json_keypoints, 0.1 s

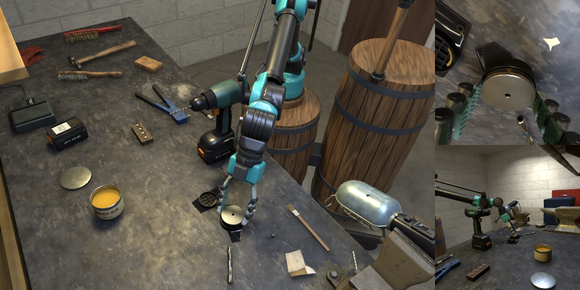R 281 808 38, 12 41 -90, -96 29 0, 62. Camera 197 1371 829, 16 -70 -69, -97 -23 1
{"arm": {"points": [266.5, 759.2, 146.1, 320.5, 796.4, 37.5, 241.8, 820.0, 37.5]}}

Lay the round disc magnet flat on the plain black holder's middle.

{"arm": {"points": [266.4, 758.8, 146.5, 332.1, 792.8, 38.1, 230.2, 823.3, 38.1]}}
